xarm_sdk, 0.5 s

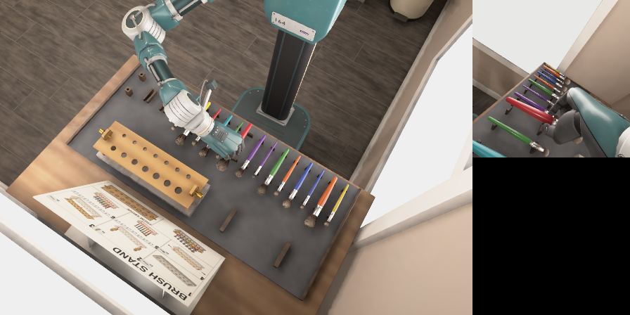R 450 24 85, -14 16 -98, 3 99 16, 5, tips 15 32 124, 15 60 125, 7 44 64, -10 42 57, -21 41 52. Base. Camera 857 191 1083, -36 -14 -92, -48 88 6
arm.set_servo_cartesian([450.3, 23.9, 84.6, 170.7, -8.3, 179.5])
arm.set_gripper_position(47)
arm.move_thumb(15.2, 32.0, 124.2)
arm.move_index(15.5, 60.5, 125.4)
arm.move_middle(6.7, 44.1, 63.6)
arm.move_ring(-10.2, 41.6, 56.5)
arm.move_little(-21.4, 40.8, 51.8)
base.move(0.0, 0.0, 0.0)

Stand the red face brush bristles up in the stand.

arm.set_servo_cartesian([473.5, 5.3, 122.8, 169.6, 13.4, 182.5])
arm.set_gripper_position(0)
arm.move_thumb(15.5, 42.6, 121.3)
arm.move_index(17.5, 51.0, 122.0)
arm.move_middle(6.7, 45.1, 62.7)
arm.move_ring(-10.1, 43.5, 55.6)
arm.move_little(-21.3, 41.7, 50.8)
base.move(0.1, 0.2, 0.0)
